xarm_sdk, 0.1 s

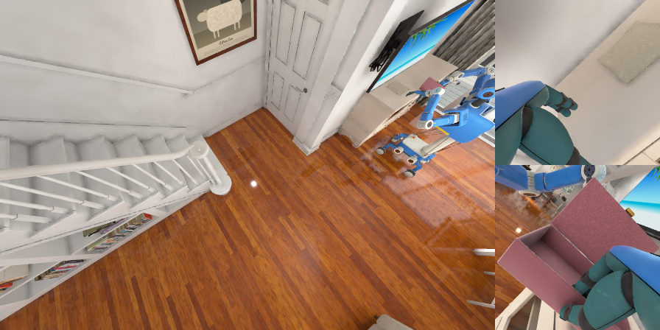R 421 -43 434, 10 39 -92, 24 88 40, 0, tips 16 33 124, 21 47 125, 4 48 123. L 490 323 471, 9 0 -100, -100 0 -9, 96, tips 15 12 123, 21 -106 124, 4 -106 125. Base. Camera 299 2635 1930, 38 -21 -90, -57 -82 -5
right.set_servo_cartesian([420.6, -42.9, 433.7, 156.3, -0.2, 164.8])
right.set_gripper_position(0)
right.move_thumb(16.0, 32.7, 123.9)
right.move_index(20.9, 47.1, 124.5)
right.move_middle(4.5, 48.1, 123.2)
left.set_servo_cartesian([490.0, 323.1, 471.3, -174.7, 0.2, -90.0])
left.set_gripper_position(850)
left.move_thumb(15.1, 12.0, 123.1)
left.move_index(21.2, -105.6, 124.3)
left.move_middle(4.1, -106.2, 125.3)
base.move(0.0, 0.0, 0.0)

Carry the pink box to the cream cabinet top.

right.set_servo_cartesian([420.4, -42.1, 434.6, 156.2, -0.1, 164.8])
right.move_thumb(21.4, 62.6, 110.9)
right.move_index(18.4, 27.9, 114.4)
right.move_middle(4.9, 39.2, 117.4)
left.set_servo_cartesian([489.8, 323.9, 471.1, -174.7, 0.0, -90.0])
base.move(0.0, -31.2, 0.0)
